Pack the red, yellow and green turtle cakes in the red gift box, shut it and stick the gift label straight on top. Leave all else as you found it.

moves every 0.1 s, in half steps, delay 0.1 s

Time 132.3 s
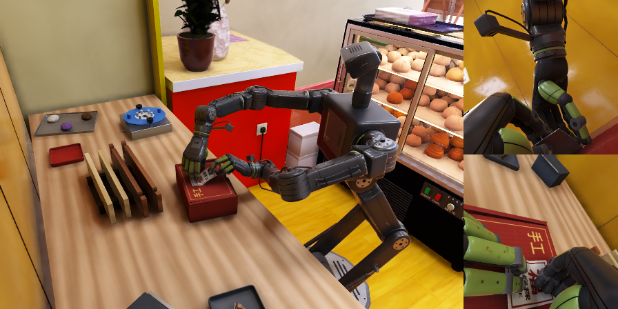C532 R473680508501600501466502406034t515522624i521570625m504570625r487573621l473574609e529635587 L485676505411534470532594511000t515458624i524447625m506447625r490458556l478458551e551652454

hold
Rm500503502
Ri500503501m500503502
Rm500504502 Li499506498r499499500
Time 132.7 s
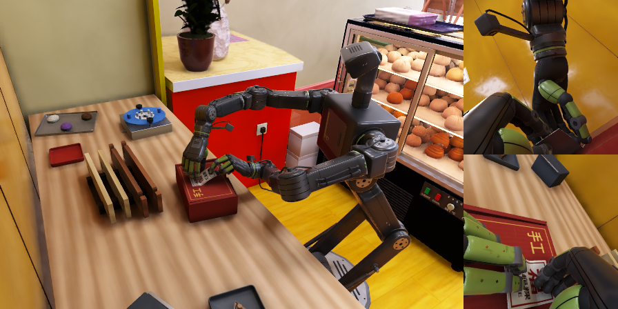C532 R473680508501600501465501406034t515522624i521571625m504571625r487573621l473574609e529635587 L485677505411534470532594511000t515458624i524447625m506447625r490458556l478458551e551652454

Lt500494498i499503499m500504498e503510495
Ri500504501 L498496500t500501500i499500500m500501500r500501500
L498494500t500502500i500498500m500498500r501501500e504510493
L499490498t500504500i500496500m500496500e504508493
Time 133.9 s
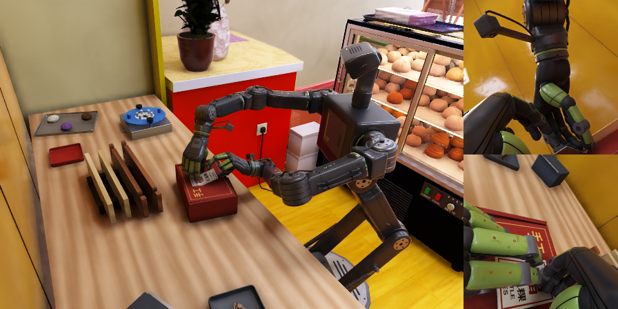C532 R473680508501600501466502406035t515522624i521571625m504571625r488573621l473574609e529636587 L485674505411534470532594511033t515481623i524433625m507433625r491460563l479461559e552655452

R502516500 L504498501t500497501r500500502
R499516498m499506502 L510498502t500496501r500500502
R496516499 L516498504t500496500
L521498507t500495500
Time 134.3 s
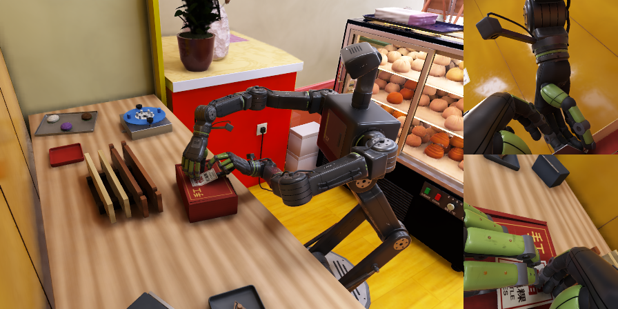C532 R473680508501600501466502406034t515522624i521570625m504571625r488573621l473574609e529636586 L485675505411534470532594511031t515479625i524433625m507433625r490460566l479461559e552655452

Ri500507501m500507502 L529496509t499494499e505516497
Ri500508501 L536492513e510530494
L538492514t498494499e510530494
L536494513t498494499e507524498
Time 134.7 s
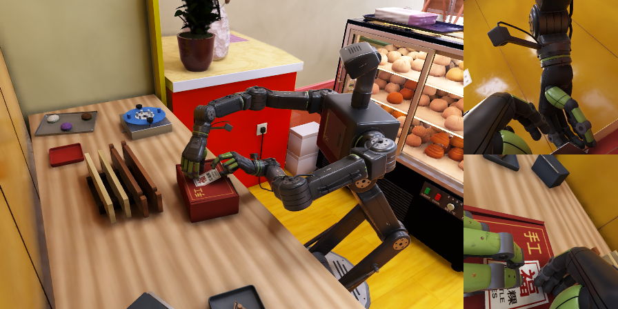C532 R472680508501600501466502406036t515522624i522572625m504573625r487573621l473574609e529635586 L490674507411534470532594511029t516476625i524433625m507433625r490460566l479461559e553658452

L527496509e504516499
Rm500503502 Le502508499
Ri500501501m500502502
hold
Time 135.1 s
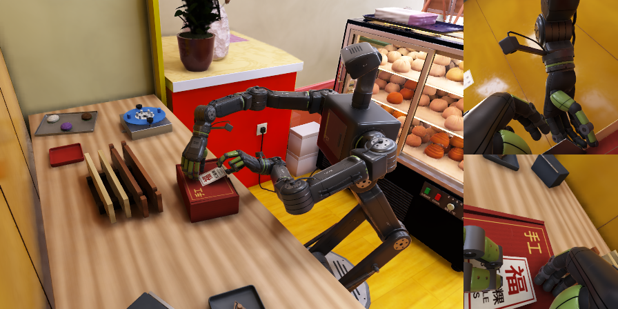C532 R472680508501600501466501406038t515522624i521575626m504574625r487573621l473574609e529636586 L494674508411534470532594511023t514471624i524433625m507433625r490460566l479461559e554662452

R501516502i499500500m500501501 L500500500t501501500
Rm500501501 Lt501499500i500501500m500501500
R501508502i499500500 Lt501496500i500504500m500505500
R501494504i499500500 L502500500t500496500e505512497
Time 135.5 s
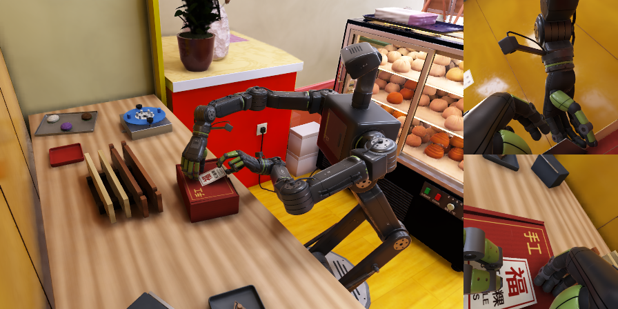C532 R472680508501600501466501406037t515522624i521574626m504573625r487573621l473574609e529636585 L494674508411534470532594511023t515471624i524433625m507433625r490460566l479461559e554662452

R501476504i500499500m500501501 L504500501t500497500i500505500m500505500e507516496
R500458502i500498500 L506502501t500497500i500505500m500505500e509520496
R498448500m500498499 Lt500497500i500505500m500505500e509520498
R494450499 L506500501t500497500i500505500m500505500
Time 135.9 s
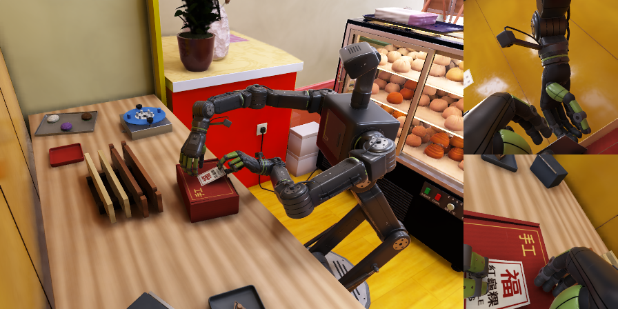C532 R471675508502600503466503406037t515522624i521573626m504574627r488573621l473574609e529633584 L494675508411534470533594511012t515466624i524439625m507440625r490460566l479461559e555665451

R490456499i500499499m500498499 L506500501t500497500i500505500m500505500e507514498
R490464499500498500500 L504502501t500497500i500505500m500505500e509518498
R494476500 L504502501t500496500i500505500m500506500e509520498
R500488500 L504500501t500496500i500505500e507516498
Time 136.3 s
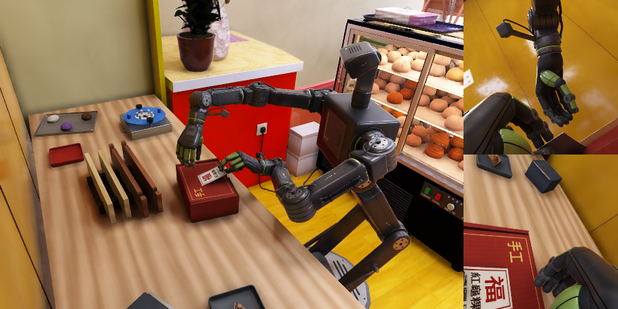C532 R469666508502600503467503406035t515522624i521571625m504572625r487573621l473574609e530628579 L495675508411534470532594511002t515463624i524445626m507446626r490460566l479461559e557668451

L504500501t500496500e505510497
Lt500495500i500501500e502504499
Lt500494498i499503499m499504498
Lt501490495i498506497m499507496r500500497l500500498
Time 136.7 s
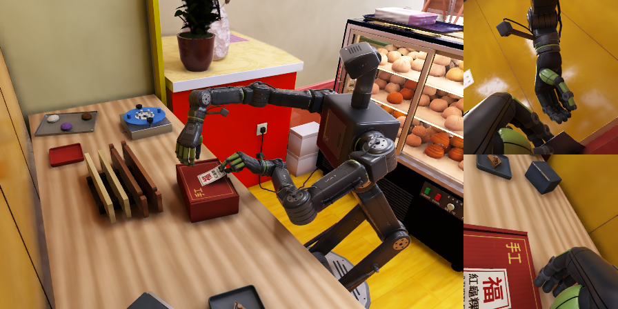C532 R469665508502600503467503406035t515522624i521572625m504572625r487573621l473574609e530628577 L495676508411534470532594511000t515461625i524447626m507448626r490460566l479461559e558671451

L501492502t501486494i497509496m499509495
L501480502i498507497m499508496r500500497l501500497e503502497
L496470499500502500500r500500497e506506493
L489472495l501499498e509510488
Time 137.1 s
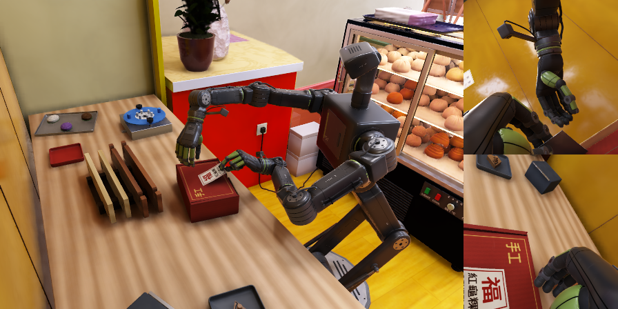C532 R469665508502600503467504406035t515522624i521572625m504572625r487573621l473574609e530628577 L495673509411534470532594511000t515460624i523449625m506450625r490460563l479461557e558671451

L478476490502502500500r500500497l500500498e509508488
L470482488502504500500r500500497l500500498e505496487
L468488488502506500500l500500498e501488488
L469488490r500499497l500499498
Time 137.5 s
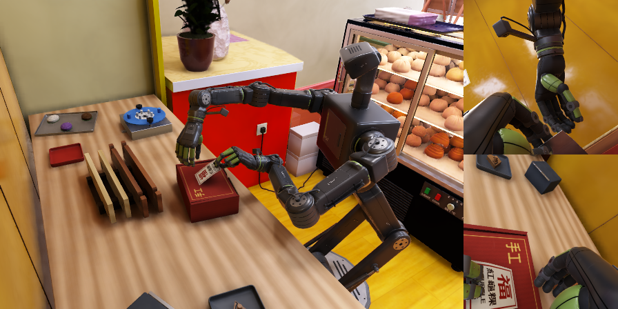C532 R469665508502600503467503406035t515522624i521572625m504572625r488573621l473574609e530628577 L489669507410535473533594511000t515460624i523449625m506450625r490460559l479460554e559671448

L481490493501502502500
L494494499
Lr500499499l500499499
hold
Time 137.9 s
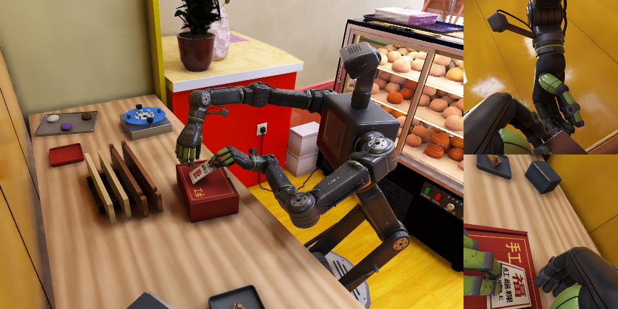C532 R469665508502600503467504406035t515522624i521572625m504572625r487573621l473574609e530628577 L485668505410534474532594512000t515460624i523449625m506450625r490459557l479459552e559670447

hold
Lr499499499l500499499
hold
L504496501
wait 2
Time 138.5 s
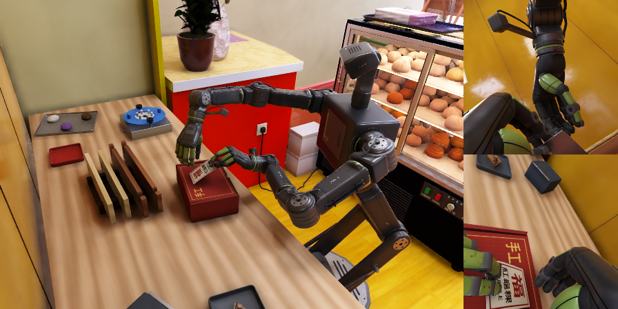C532 R469665508502600503467504406035t515522624i521572625m504572625r487573621l473574609e530628577 L486667505410534475532594512000t515460624i523449625m506450625r490458556l478458551e559670447

R504500501 L502500500498500500500
R506512501 L502510500494502499500
R508524502 L500518500490502498500
R510532502 L504522501493500496500
R512534503 L507520504497500497500
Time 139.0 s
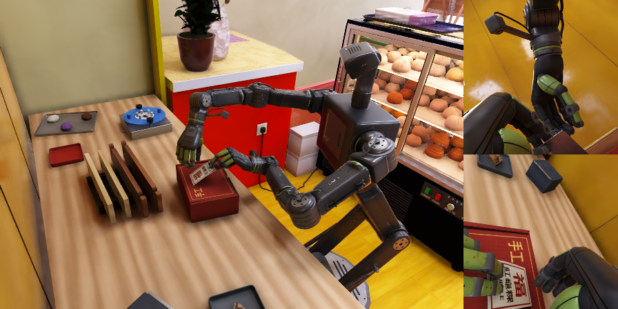C532 R469667508502600503467504406035t515522624i521572625m504572625r487573621l473574609e530629579 L486669505410534474533594509000t515460624i523449625m506450625r490458556l478458551e560670446

R512534501 L509518504
R512534501 L509516504
R510532502 L510516502
R506526501e500508502 L510514502e500502502
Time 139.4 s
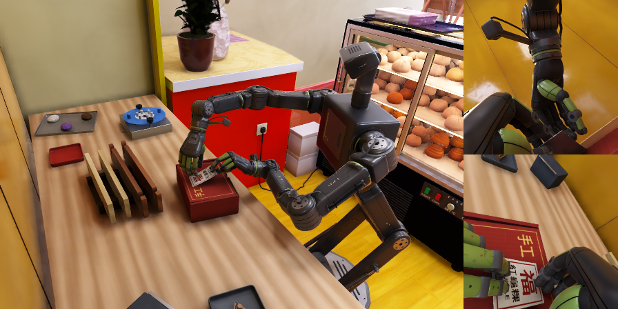C532 R471676508502600503467504406035t515522624i521572625m504572625r488573621l473574609e529634583 L487674506410535473535594506000t515460624i523449625m506450625r490458556l478458551e561673446

R504522501
R502516500
R503514503 L501498502
hold
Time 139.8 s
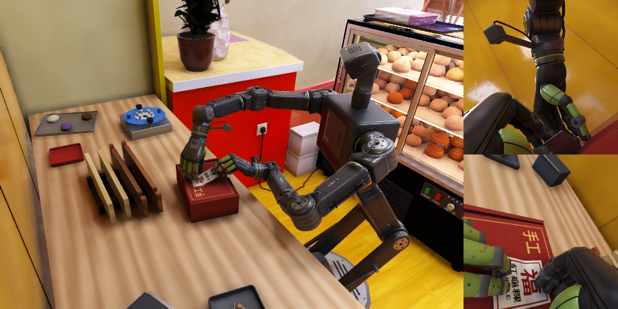C532 R471680507501600502467503406034t515522624i521570625m504570624r487573621l473574609e529635584 L488676506410535473535594506000t515460624i523449625m506450625r490458556l478458551e561673447

Ri501502501m500502501
L502498500
Ri501503502m500503502 Lt500490496i499505498m500505497r500499500
L502496500t500497499i500502499m500502499
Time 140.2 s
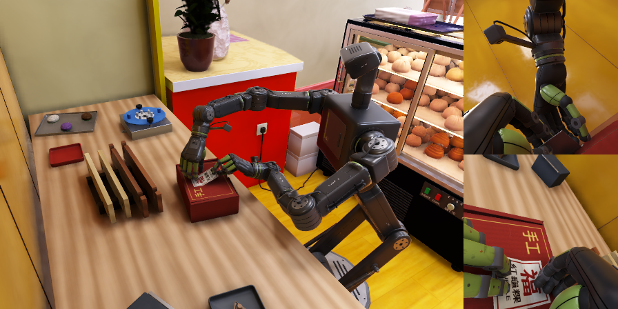C532 R471680507501600502467502406034t515522624i521570625m504570624r487573621l473574609e529635584 L488676506410535473535594506000t515460624i523449625m506450625r490458556l478458551e561673447

L500492500t500501500i500499500m500499500r500501500
Ri500504501m500503501 L500490500t500503500i500496500m500496500r500501500
L502490500t500505500i500495500m500494500
R501516502m499504501 L506492501t500514500i500485500m500484500r500501504l501502503
